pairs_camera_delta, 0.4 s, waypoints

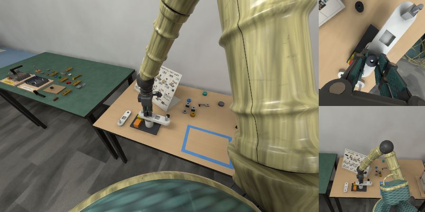R -70 36 744, -1 70 71, -4 71 -70, 27. Base. Head -16 45. Camera 698, 0 -71 -71

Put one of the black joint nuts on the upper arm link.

position x=+1 y=+1 z=+0 rotation rx=-0.2 ry=+15.1 rz=+14.4 grip=+15 | base forward=+0 left=+0 turn_left=+0.0 | head pan=+0.1 tilt=+0.0
